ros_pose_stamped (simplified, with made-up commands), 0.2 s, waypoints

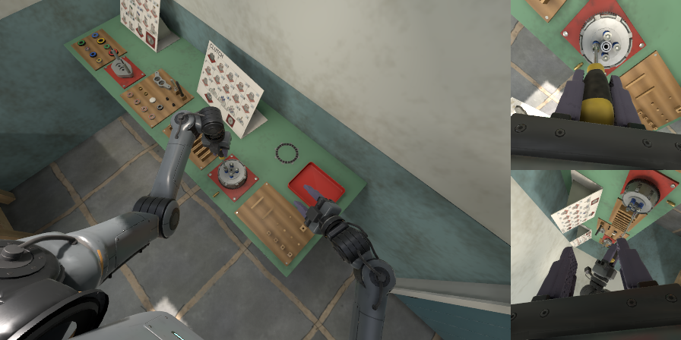R 467 6 1133, 45 72 -54, -79 4 -61, 52. L 498 361 1035, 0 0 -100, 40 -92 0, 31. Base. Head 31 67. Camera 210 30 1838, 34 20 -92, 52 -86 0
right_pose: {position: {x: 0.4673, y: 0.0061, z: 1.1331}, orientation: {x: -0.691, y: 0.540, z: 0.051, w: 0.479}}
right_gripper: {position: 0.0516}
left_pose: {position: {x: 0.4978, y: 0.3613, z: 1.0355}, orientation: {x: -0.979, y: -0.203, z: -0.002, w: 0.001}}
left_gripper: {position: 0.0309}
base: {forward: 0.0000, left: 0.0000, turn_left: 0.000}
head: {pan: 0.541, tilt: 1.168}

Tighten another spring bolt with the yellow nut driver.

right_pose: {position: {x: 0.4673, y: 0.0062, z: 1.1331}, orientation: {x: -0.690, y: 0.541, z: 0.050, w: 0.478}}
left_pose: {position: {x: 0.4989, y: 0.3611, z: 1.0360}, orientation: {x: -0.979, y: -0.205, z: 0.000, w: 0.005}}
left_gripper: {position: 0.0000}
base: {forward: -0.0004, left: 0.0002, turn_left: 0.000}
head: {pan: 0.539, tilt: 1.168}
